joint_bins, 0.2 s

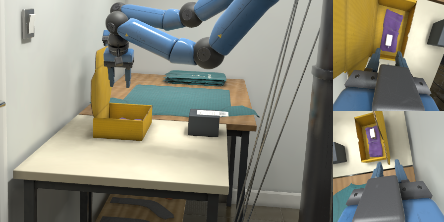R joints 20 50 45 34 -106 -103, 666 -296 230, 0 58 -82, 100 -1 0, 36. L joints -17 30 79 22 -102 -67, 584 -18 190, 0 -38 -93, -100 0 0, 45. Torso joints 758. Base. Camera 261 1841 510, 8 -97 -21, -99 -9 4

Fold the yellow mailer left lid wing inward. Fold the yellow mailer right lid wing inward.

128 128 128 128 128 128 97 146 133 144 148 110 125 109 128 128 128 128
